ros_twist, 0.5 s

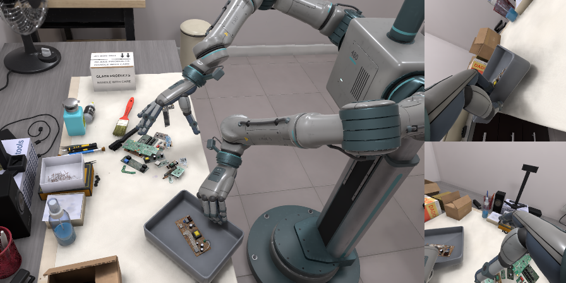R 637 88 183, 1 48 -88, 99 13 8, 93, tips 16 -15 120, 23 120 111, 4 125 116, -15 128 107, -38 120 81. L 542 249 35, -13 39 -91, -76 -63 -16, 0, tips 16 -38 122, 22 -53 120, 4 -53 123, -12 -55 119, -27 -55 107. Camera 681 727 766, -17 -71 -69, -99 15 8

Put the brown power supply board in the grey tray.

right_twist: {linear: {x: 0.001, y: 0.000, z: 0.001}, angular: {x: 0.00, y: 0.00, z: 0.00}}
right_gripper: {position: 0.093}
right_thumb: {thumb_x: 0.000, thumb_y: 0.000, thumb_z: 0.000}
right_index: {index_x: 0.000, index_y: 0.000, index_z: 0.000}
right_middle: {middle_x: 0.000, middle_y: 0.000, middle_z: 0.000}
right_ring: {ring_x: 0.000, ring_y: 0.000, ring_z: 0.000}
right_little: {little_x: 0.000, little_y: 0.000, little_z: 0.000}
left_twist: {linear: {x: -0.001, y: 0.001, z: -0.024}, angular: {x: 0.00, y: 0.00, z: 0.00}}
left_gripper: {position: 0.000}
left_thumb: {thumb_x: -0.005, thumb_y: 0.034, thumb_z: 0.015}
left_index: {index_x: 0.001, index_y: -0.015, index_z: 0.005}
left_middle: {middle_x: -0.001, middle_y: -0.013, middle_z: 0.007}
left_ring: {ring_x: -0.001, ring_y: -0.003, ring_z: 0.002}
left_little: {little_x: 0.002, little_y: 0.002, little_z: 0.000}
